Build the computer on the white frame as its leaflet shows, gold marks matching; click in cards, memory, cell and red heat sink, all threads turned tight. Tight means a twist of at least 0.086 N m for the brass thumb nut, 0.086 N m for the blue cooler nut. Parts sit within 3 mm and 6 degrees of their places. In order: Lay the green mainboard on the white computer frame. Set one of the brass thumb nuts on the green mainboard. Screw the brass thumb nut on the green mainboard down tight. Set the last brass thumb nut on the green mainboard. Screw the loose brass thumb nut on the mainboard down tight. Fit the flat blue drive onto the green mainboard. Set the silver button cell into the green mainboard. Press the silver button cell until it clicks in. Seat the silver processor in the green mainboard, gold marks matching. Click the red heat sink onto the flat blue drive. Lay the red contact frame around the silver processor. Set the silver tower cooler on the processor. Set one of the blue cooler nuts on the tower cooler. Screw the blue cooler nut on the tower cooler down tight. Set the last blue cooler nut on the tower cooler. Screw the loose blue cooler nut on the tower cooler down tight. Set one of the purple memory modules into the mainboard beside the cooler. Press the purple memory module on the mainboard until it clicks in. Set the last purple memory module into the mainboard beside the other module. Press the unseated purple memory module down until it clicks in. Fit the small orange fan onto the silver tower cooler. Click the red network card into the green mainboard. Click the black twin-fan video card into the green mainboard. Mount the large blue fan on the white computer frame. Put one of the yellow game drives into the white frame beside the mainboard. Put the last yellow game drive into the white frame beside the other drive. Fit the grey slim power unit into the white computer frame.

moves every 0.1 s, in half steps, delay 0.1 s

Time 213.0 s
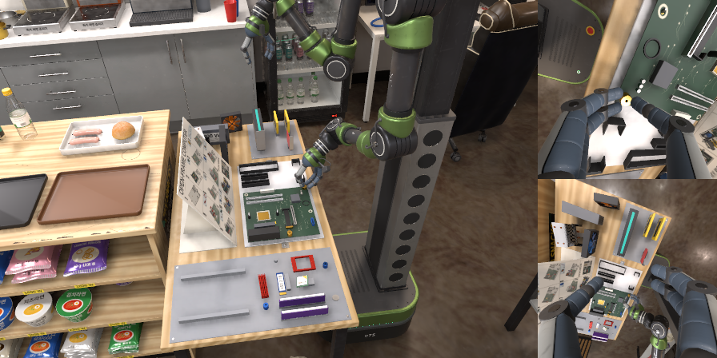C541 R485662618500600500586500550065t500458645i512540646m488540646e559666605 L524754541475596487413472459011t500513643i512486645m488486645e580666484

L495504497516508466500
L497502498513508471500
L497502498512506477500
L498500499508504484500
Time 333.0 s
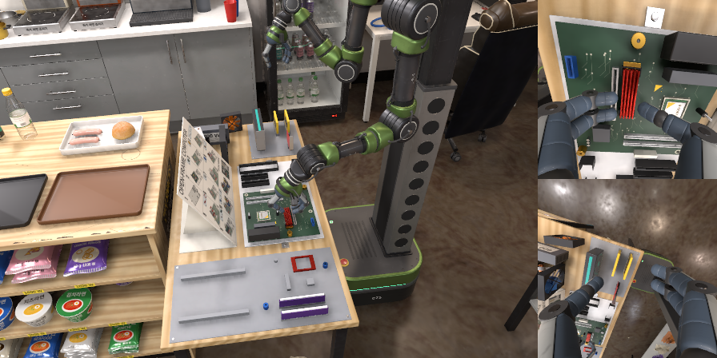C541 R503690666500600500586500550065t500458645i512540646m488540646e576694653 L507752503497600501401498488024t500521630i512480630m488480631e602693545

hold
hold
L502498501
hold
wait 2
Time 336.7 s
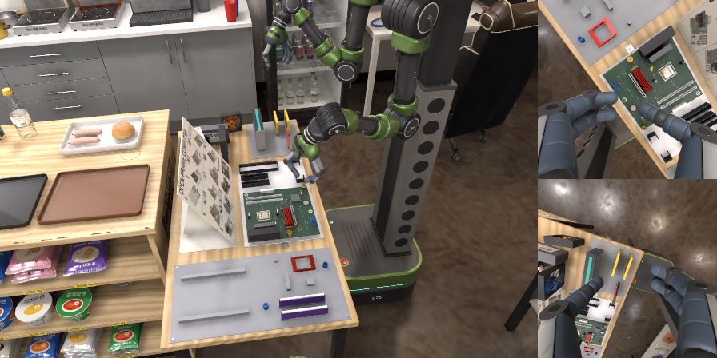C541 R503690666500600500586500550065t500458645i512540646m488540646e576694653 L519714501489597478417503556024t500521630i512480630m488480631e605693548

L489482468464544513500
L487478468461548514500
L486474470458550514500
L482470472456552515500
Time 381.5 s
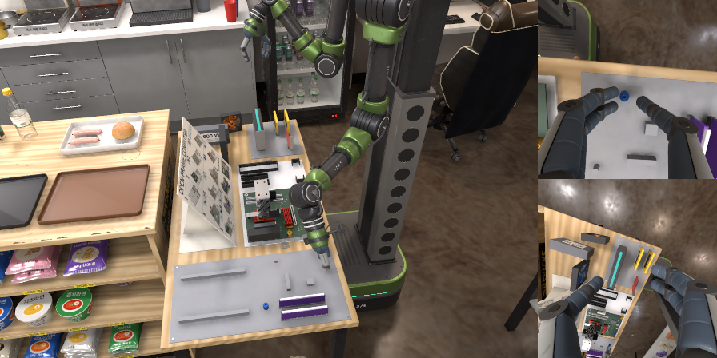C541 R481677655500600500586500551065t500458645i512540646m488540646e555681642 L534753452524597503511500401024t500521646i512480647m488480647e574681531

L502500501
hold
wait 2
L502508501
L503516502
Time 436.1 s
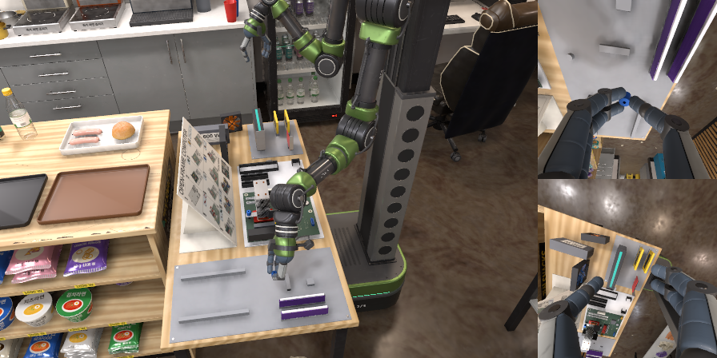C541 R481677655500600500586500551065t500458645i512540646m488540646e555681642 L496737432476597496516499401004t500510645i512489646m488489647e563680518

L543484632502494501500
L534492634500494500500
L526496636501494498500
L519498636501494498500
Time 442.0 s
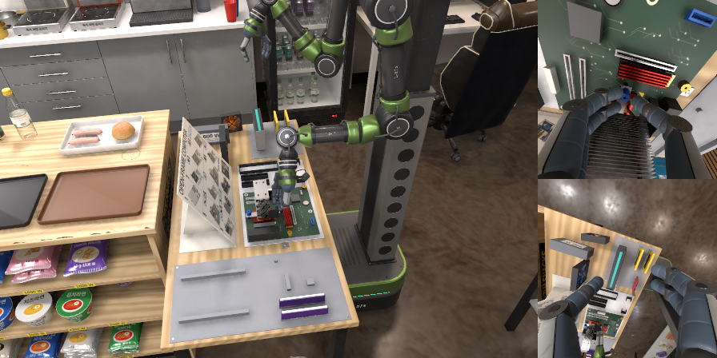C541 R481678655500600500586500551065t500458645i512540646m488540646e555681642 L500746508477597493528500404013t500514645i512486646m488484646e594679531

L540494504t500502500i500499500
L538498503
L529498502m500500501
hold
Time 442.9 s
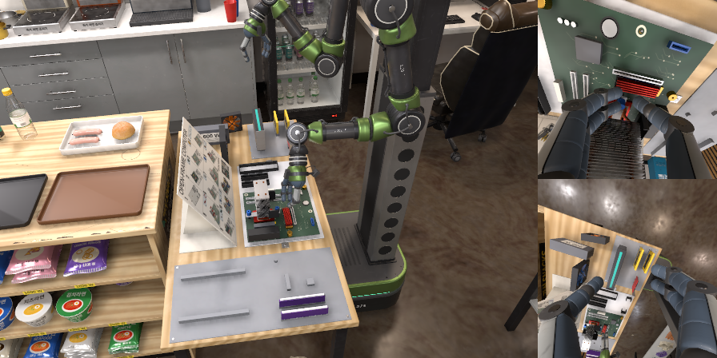C541 R481678655500600500586500551065t500458645i512540646m488540646e555681642 L508744509477597493528500404015t500516645i512485646m488485647e601677530

L487514544497480512500t500522500i500478500m500478500
L485516552496476514500t500526500i500474500m500474500
L476520542497478512500t500523500i500477500m500477500
L470524526496484510500
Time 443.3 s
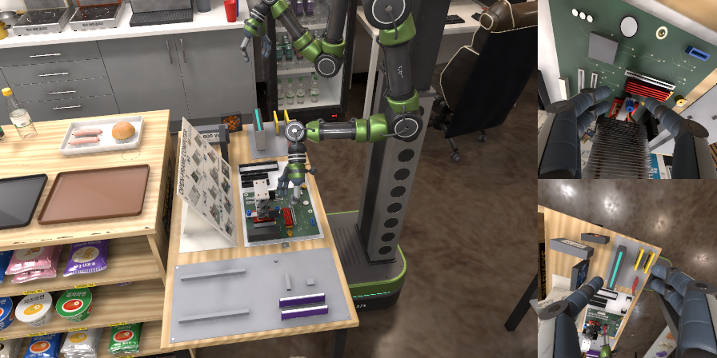C541 R481677655500600500586500551065t500458645i512540646m488540646e555681642 L506746514472595488537500407056t500537646i512465647m488465647e599678527

L460526504
L456524487i500497500m500497500
L458516476
L465508473
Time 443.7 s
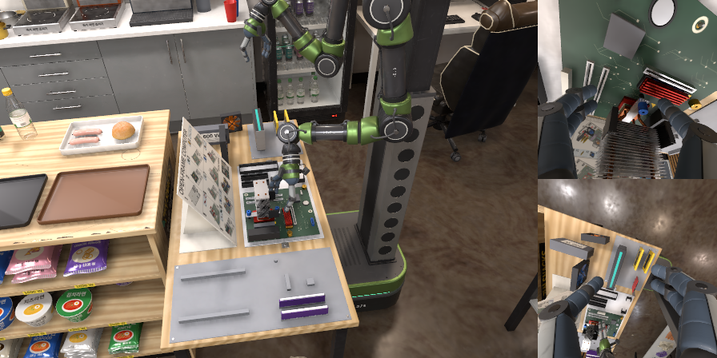C541 R481678655500600500586500551065t500458645i512540646m488540646e555681642 L499750517469594485544500410084t500551646i512450647m488450647e592679527

L477502481
hold
hold
hold
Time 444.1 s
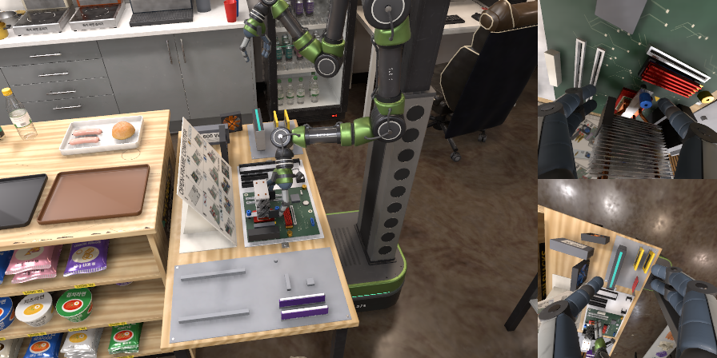C541 R481678655500600500586500551065t500458645i512540646m488540646e555681642 L495751513469594485544500410085t500552646i512450647m488450647e588680529

hold
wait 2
L519500519
L531498538
L522498544
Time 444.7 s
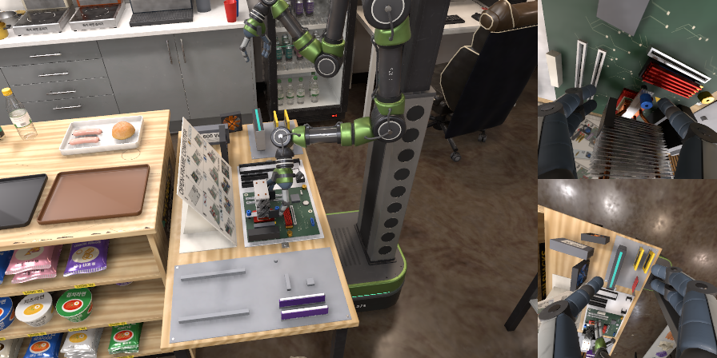C541 R481678655500600500586500551065t500458645i512540646m488540646e555681642 L496751515469594485544500410085t500552646i512450647m488450647e588680528

L496498537
L474500524
L464500513
L464500494
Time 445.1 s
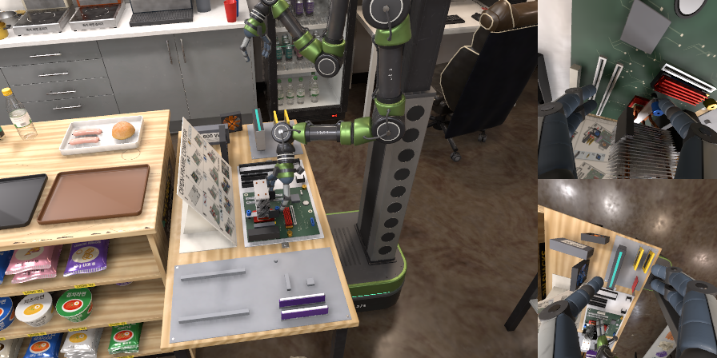C541 R481677655500600500586500551065t500458645i512540646m488540646e555681642 L496752520470594484544499410088t500554645i512450647m488450647e588680527

L464498478t500495501
L482498461t500491501
L511498460t500487501
L539498487t500489501
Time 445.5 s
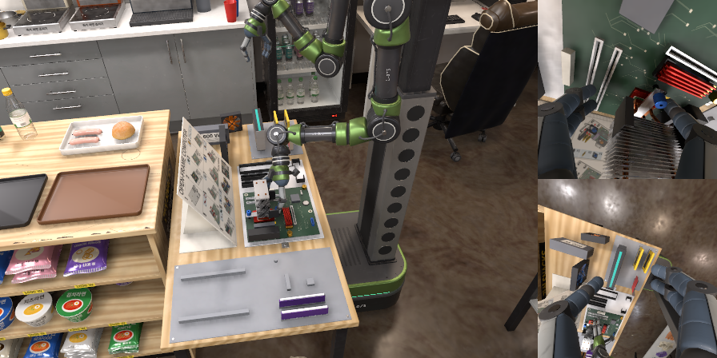C541 R481677655500600500586500551065t500458645i512540646m488540646e555681642 L492751517469594485545500411088t500555645i512450647m488450647e584681528

L548498518t500496500
L527498536t500501500
L498498534t500503500
L475500522t500503500
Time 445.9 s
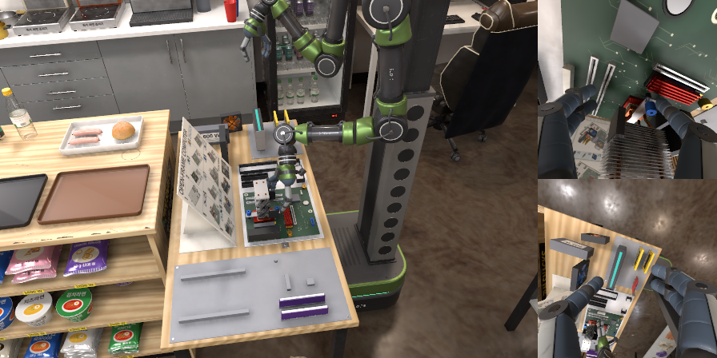C541 R481677655500600500586500551065t500458645i512540646m488540646e555681642 L497751519469594485544500410082t500549646i512450647m488450647e590680527

L463500510
L462500493
L463498477
L483496463t500492501
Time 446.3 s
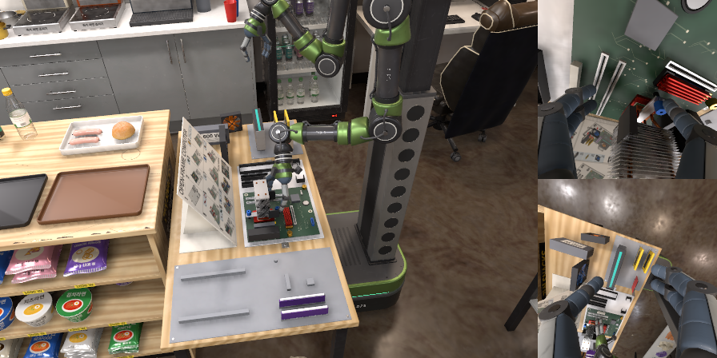C541 R481677655500600500586500551065t500458645i512540646m488540646e555681642 L494752520470594484546499411093t500560644i512450647m488450647e585680528

L513498461t500488502
L540500485t500489501
L549500516t500496500
L527498536t500501500
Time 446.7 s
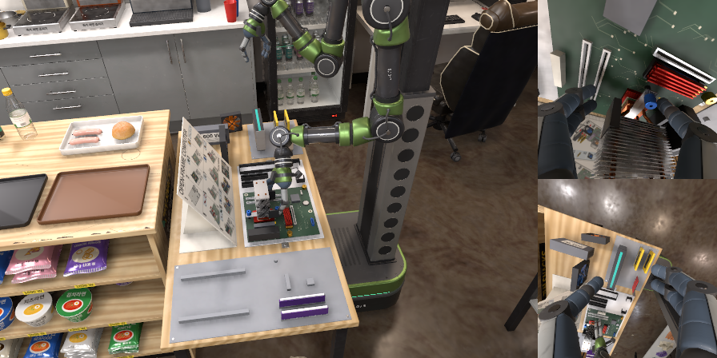C541 R480678655500600500586500551065t500458645i512540646m488540646e555681642 L495752515469594485544500410082t500549646i512450647m488450647e587680528

L498498534t500503500
L474498524
L463500510
L462498493
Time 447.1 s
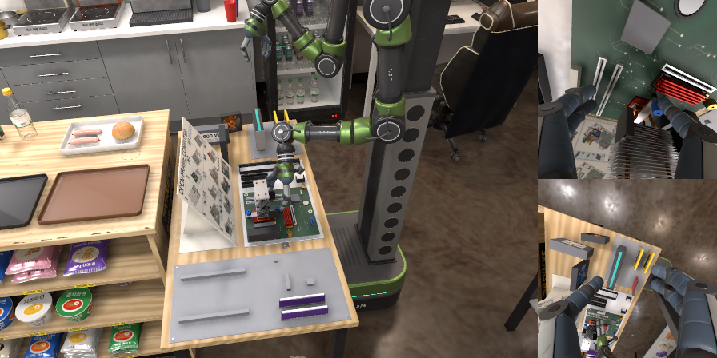C541 R481677655500600500586500551065t500458645i512540646m488540646e555681642 L496752521470594484544499410087t500553645i512450647m488450647e588680527

L463498477
L483496463t500492501
L513498461t500488501
L542500486t500489501
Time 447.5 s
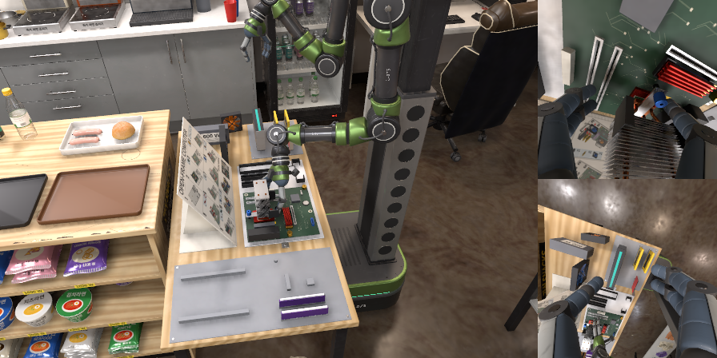C541 R481677655500600500586500551065t500458645i512540646m488540646e555681642 L492751517469594485545500410089t500555645i512450647m488450647e584681528

L549500516t500496500
L527498536t500501500
L498498534t500503500
L474498524
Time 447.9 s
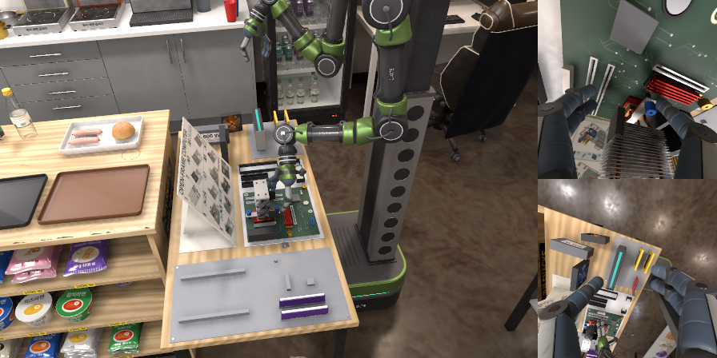C541 R481677655500600500586500551065t500458645i512540646m488540646e555681642 L498751519469594485544500410083t500549645i512450647m488450647e590680527

L462500512
L462500493
L463498477
L484496462t500492501
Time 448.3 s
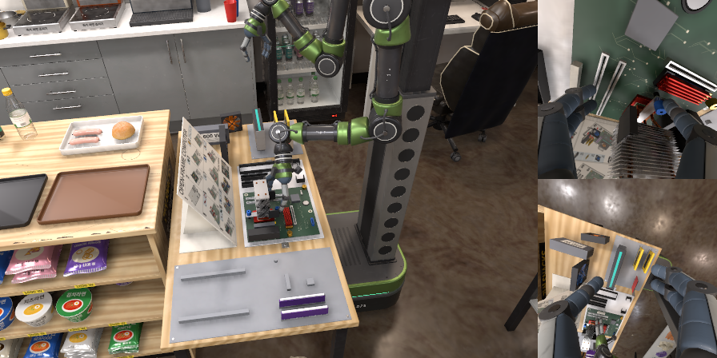C541 R481677655500600500586500551065t500458645i512540646m488540646e555681642 L494752520470594484546499411093t500560644i512450647m488450647e585680528

L511498460t500488502
L540500485t500489501
L548500518t500496500
L527498536t500501500
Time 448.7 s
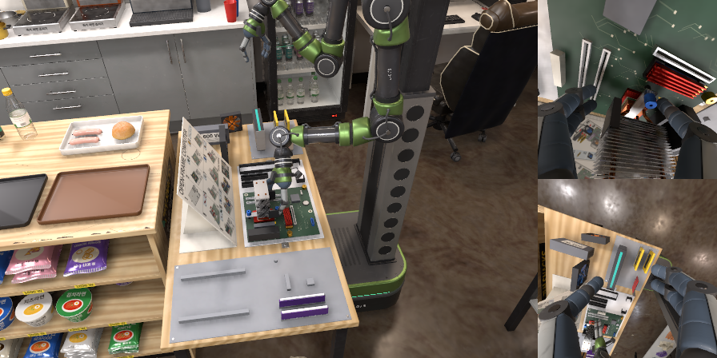C541 R480678655500600500586500551065t500458645i512540646m488540646e555681642 L495752515469594485544500410082t500549646i512450647m488450647e587680528

L498498534t500503500
L475498522
L465500511
L463500496
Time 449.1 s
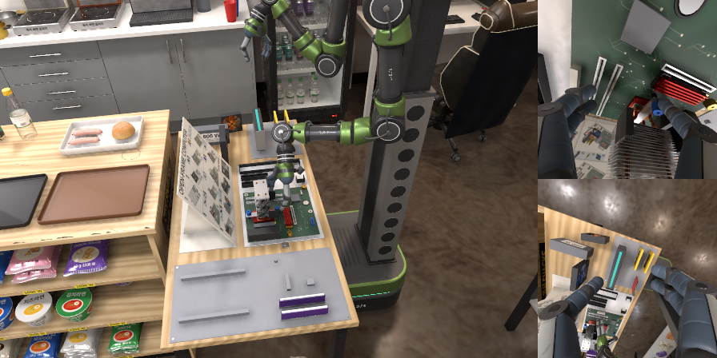C541 R481677655500600500586500551065t500458645i512540646m488540646e555681642 L496751520470594484544499410087t500554645i512450647m488450647e588680527

L464498478
L483496463t500492501
L511498460t500488501
L540500485t500489501
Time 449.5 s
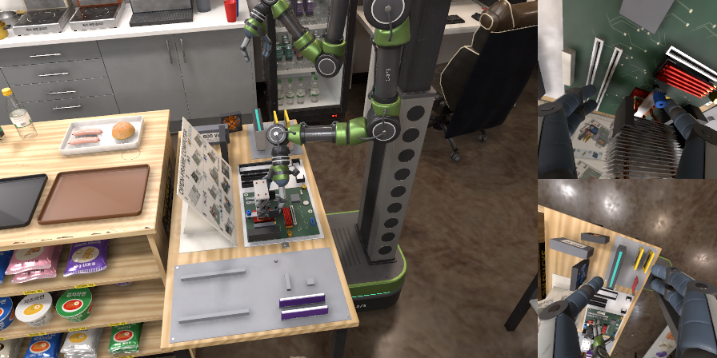C541 R481677655500600500586500551065t500458645i512540646m488540646e555681642 L492751517469594485545500411089t500555645i512450647m488450647e584681528

L549500516t500495500
L527498536t500501500
L498498534t500503500
L474498524
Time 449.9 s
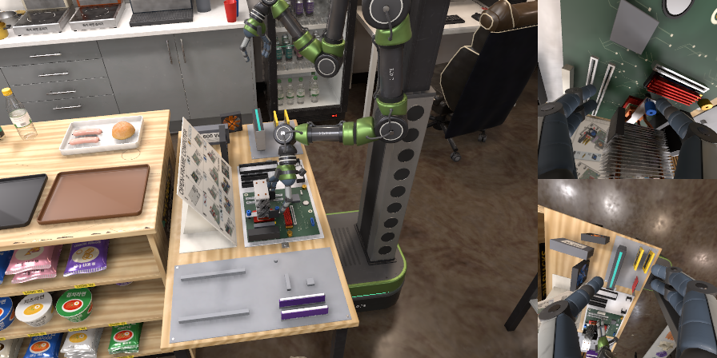C541 R481677655500600500586500551065t500458645i512540646m488540646e555681642 L498751519469594485544500410083t500549645i512450647m488450647e590680527

L463500510
L462498493
L463498477
L483496463t500492501
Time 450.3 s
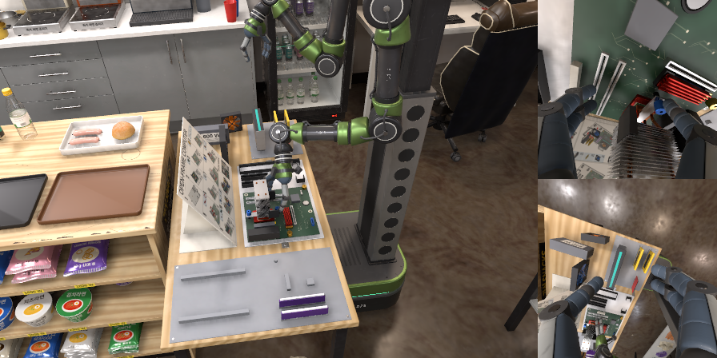C541 R481677655500600500586500551065t500458645i512540646m488540646e555681642 L494752520470594484546499411093t500560644i512450647m488450647e585680528

L509498456t500488502
L524500465t500489501
Lt500496500
Lt500501500
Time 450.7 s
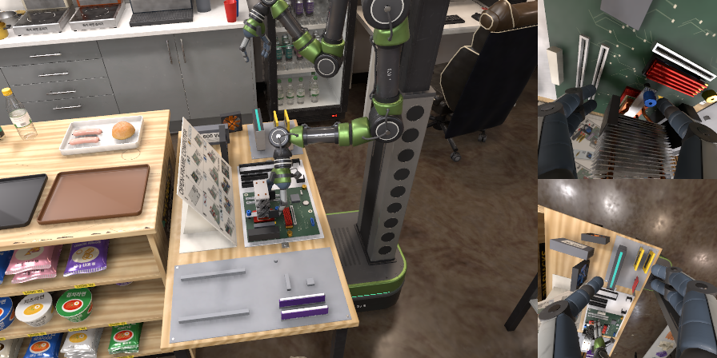C541 R480678655500600500586500551065t500458645i512540646m488540646e555681642 L494752514469594485544500410082t500549646i512450647m488450647e587680529

Lt500503500
hold
hold
hold
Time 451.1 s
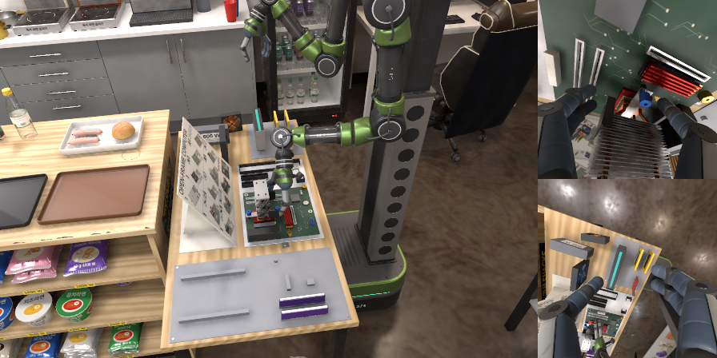C541 R481677655500600500586500551065t500458645i512540646m488540646e555681642 L495751513469594485544500410084t500551646i512450647m488450647e588680529

L519498519
L531498538
L522498544
L496498537
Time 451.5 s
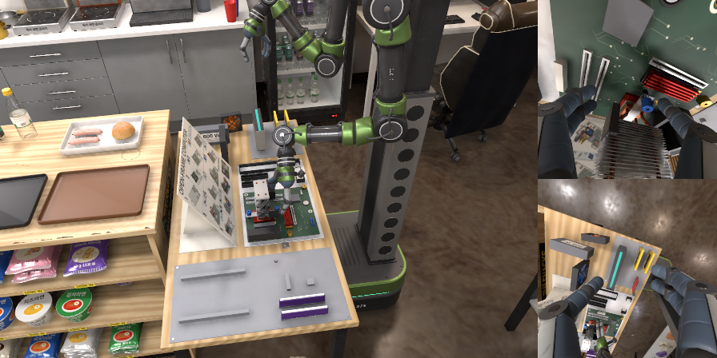C541 R481678655500600500586500551065t500458645i512540646m488540646e555681642 L497751517469594484544500410085t500551646i512450647m488450647e589680528

L474500524
L465500511
L464500494
L464498478
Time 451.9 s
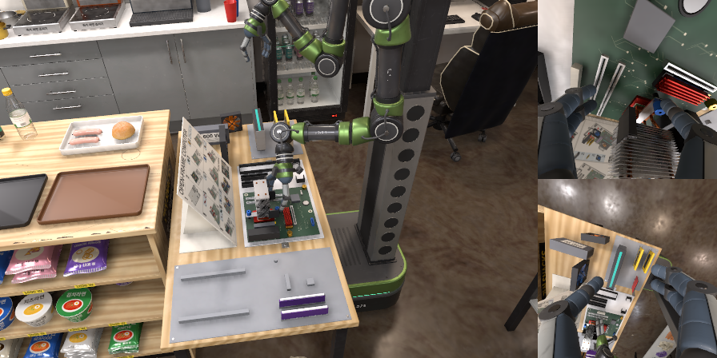C541 R481677655500600500586500551065t500458645i512540646m488540646e555681642 L495752521470594484545499411090t500557645i512450647m488450647e586680527

L483498463t500492501
L511498460t500488501
L540498485t500489501
L549498516t500496500
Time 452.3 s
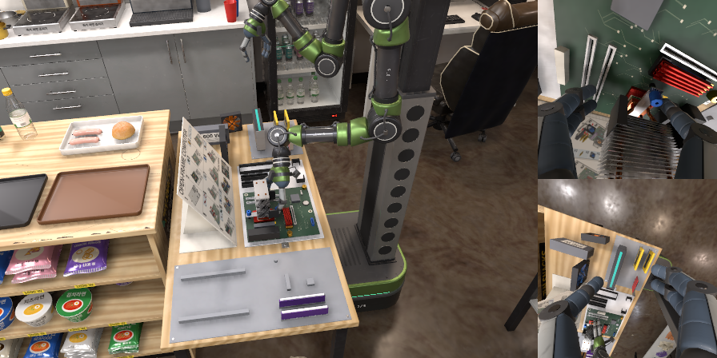C541 R481678655500600500586500551065t500458645i512540646m488540646e555681642 L493752515469594485544500410084t500551645i512450647m488450647e585680528

L527498536t500501500
L498498534t500503500
L474500524
L462500512
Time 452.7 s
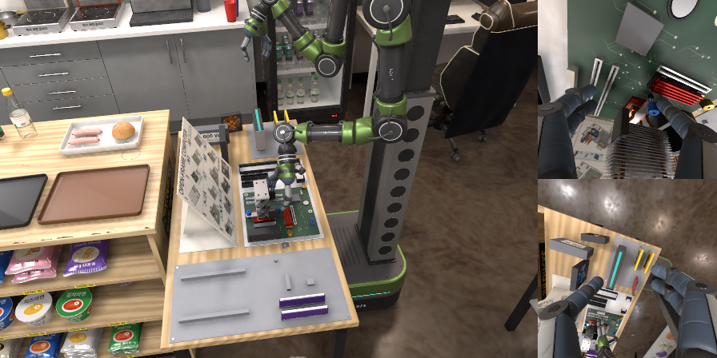C541 R481677655500600500586500551065t500458645i512540646m488540646e555681642 L497751520469594485544500410084t500551645i512450647m488450647e589680527

L462500493
L464498478
L484498462t500491501
L513498461t500488502
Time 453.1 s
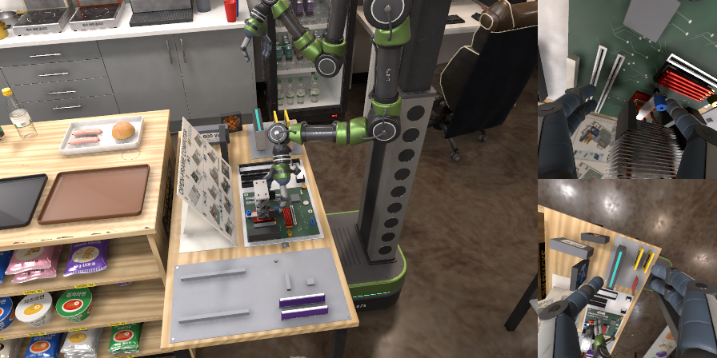C541 R481677655500600500586500551065t500458645i512540646m488540646e555681642 L492751518470594484545500411094t500560644i512450647m488450647e584681528

L540498485t500489501
L548498518t500496501
L527498536t500501500
L498498534t500503500
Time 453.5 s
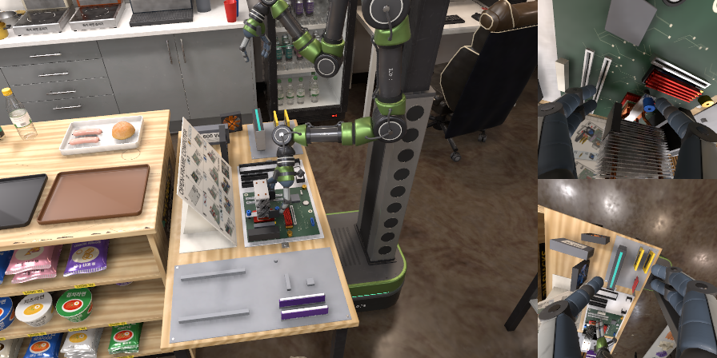C541 R481678655500600500586500551065t500458645i512540646m488540646e555681642 L497751517469594485544500410082t500549646i512450647m488450647e589680528

L475500522
L463500510
L462500493
L464498478
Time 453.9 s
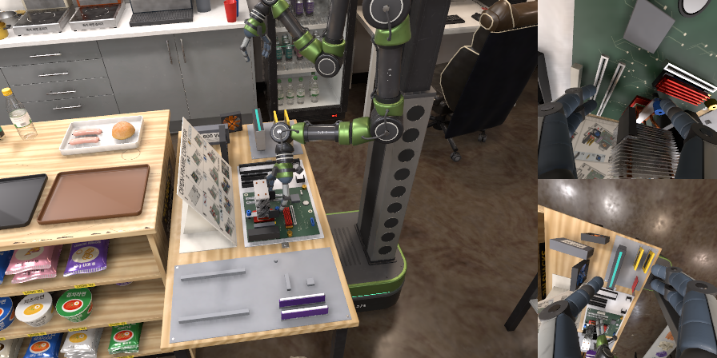C541 R481677655500600500586500551065t500458645i512540646m488540646e555681642 L495752521470594484545499411090t500557645i512450647m488450647e586680527

L483498463t500492501
L513498461t500488501
L540500485t500489501
L549498516t500496500
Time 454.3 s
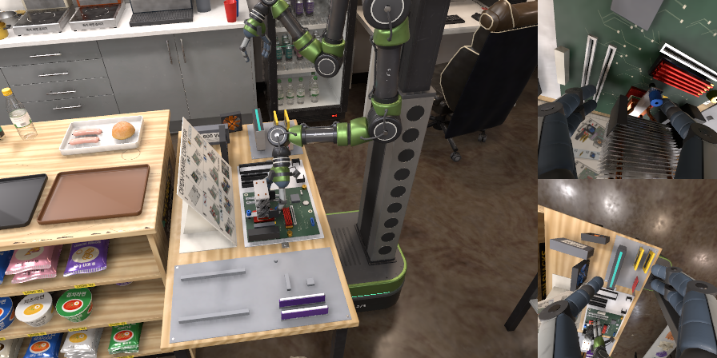C541 R481678655500600500586500551065t500458645i512540646m488540646e555681642 L493752515469594485544500410084t500551645i512450647m488450647e585680528

L527498536t500501500
L497498536t500503500
L474500524
L463500510
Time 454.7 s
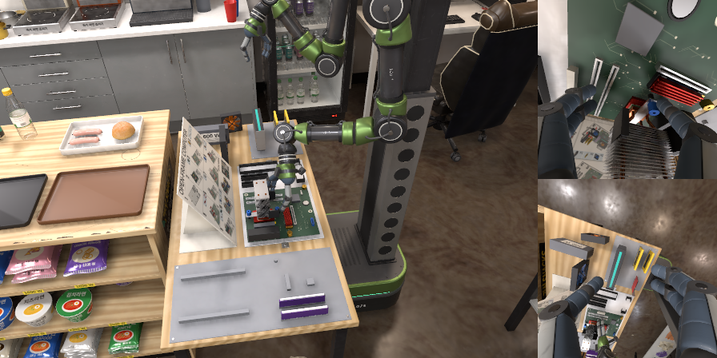C541 R481677655500600500586500551065t500458645i512540646m488540646e555681642 L497751520469594485544500410084t500551646i512450647m488450647e589680527

L462498493
L463498477
L482496461t500492501
L509498456t500488501
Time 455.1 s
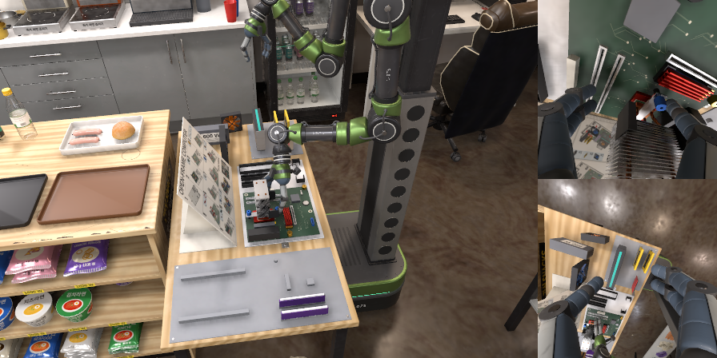C541 R481677655500600500586500551065t500458645i512540646m488540646e555681642 L492751518470594484545500411094t500560644i512450647m488450647e584681528

L523500467t500489501
L522500480t500497500
Lt500501500
L507498497t500503500
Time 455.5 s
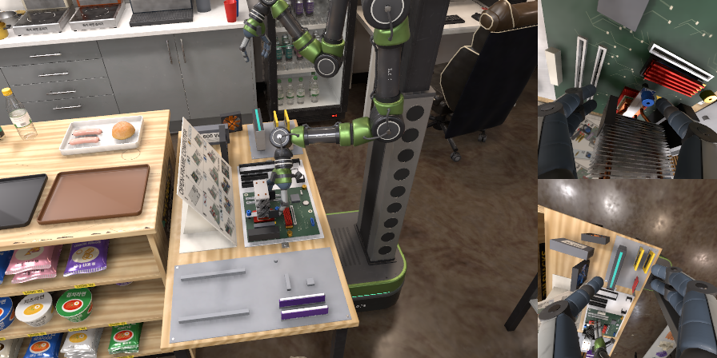C541 R481678655500600500586500551065t500458645i512540646m488540646e555681642 L494751513469594485544500410082t500549645i512450647m488450647e587680529

hold
hold
hold
L518500520
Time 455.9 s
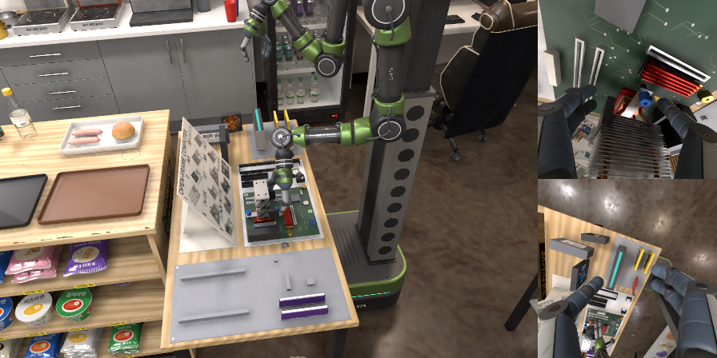C541 R481678655500600500586500551065t500458645i512540646m488540646e555681642 L495751513469594485544500410085t500551646i512450647m488450647e588680529

L531498538
L520498543
L494498536
L474500524
